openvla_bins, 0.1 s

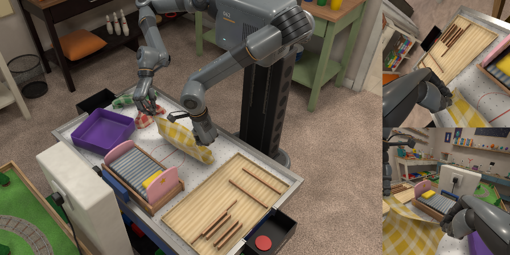R -151 -62 1385, 36 84 40, -56 54 -63, 0, tips 15 43 122, 24 48 124, 6 51 127, -13 47 121. L 28 48 1267, -17 30 94, -67 -74 11, 0, tips 16 -39 124, 24 -51 125, 6 -47 125, -13 -47 121. Base. Camera 1070, -4 -72 -69

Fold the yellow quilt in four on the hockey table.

132 121 127 127 128 124 0 128 128 128 128 128 128 128 128 128 128 128 128 133 118 127 131 130 126 0 128 128 128 128 128 128 128 128 128 128 128 128 128 128 128
